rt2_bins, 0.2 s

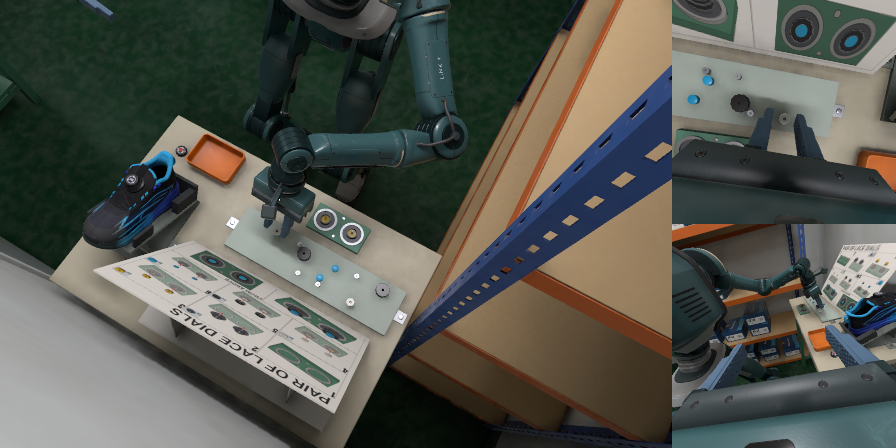R 325 -237 247, 6 97 -22, 100 -6 2, 110. L 536 211 59, 39 -1 -92, -4 -100 -1, 30. Base. Camera 778 473 1015, -30 -16 -94, -50 87 1

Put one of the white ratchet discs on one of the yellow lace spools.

0 128 128 128 128 128 128 0 129 125 126 128 129 126 186 128 128 128
